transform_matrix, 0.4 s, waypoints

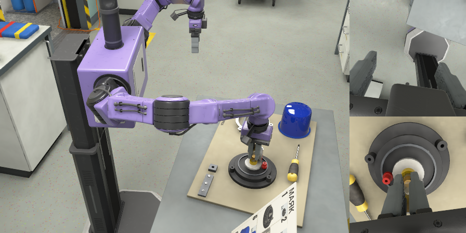R 546 -210 948, 1 0 -100, -95 30 -1, 11. L 320 275 1115, 0 0 -100, 0 -100 0, 94. Base. Camera 388 -1187 1864, -9 79 -61, 100 9 -3
right matrix: -0.299 -0.954 0.012 0.546 -0.954 0.299 0.001 -0.210 -0.004 -0.011 -1.000 0.948; gripper: 0.011
left matrix: 1.000 0.001 0.004 0.320 0.001 -1.000 -0.002 0.275 0.004 0.002 -1.000 1.115; gripper: 0.094
base: 0.000 0.000 0.000

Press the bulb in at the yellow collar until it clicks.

right matrix: -0.299 -0.954 0.000 0.545 -0.954 0.299 -0.001 -0.211 0.001 0.000 -1.000 0.942; gripper: 0.009
left matrix: 1.000 0.002 0.001 0.323 0.002 -1.000 -0.001 0.274 0.001 0.001 -1.000 1.114
